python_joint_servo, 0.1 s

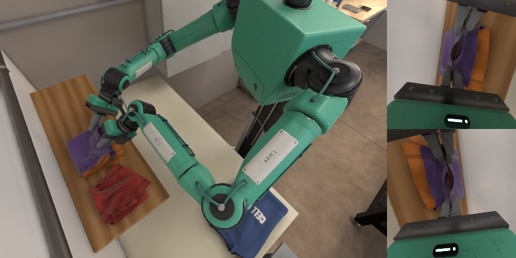R joints 53 24 -58 88 42 -50 -63, 750 -21 1186, 62 49 -61, 59 23 78, 4. L joints 61 25 -76 98 14 -77 -4, 718 69 1190, 79 1 -61, -59 -23 -77, 5. Torso joints 916. Base. Camera 532 481 1776, -22 -54 -81, -95 30 5
right.servo_j([0.920, 0.419, -1.021, 1.538, 0.725, -0.872, -1.092])
right.gripper.move(0.004)
left.servo_j([1.062, 0.440, -1.321, 1.712, 0.248, -1.338, -0.063])
left.gripper.move(0.005)
torso.move(0.916)
base.move(0.000, 0.000, 0.000)

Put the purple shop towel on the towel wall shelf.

right.servo_j([0.876, 0.436, -1.012, 1.570, 0.675, -0.832, -1.079])
right.gripper.move(0.005)
left.servo_j([1.041, 0.438, -1.345, 1.728, 0.182, -1.345, -0.033])
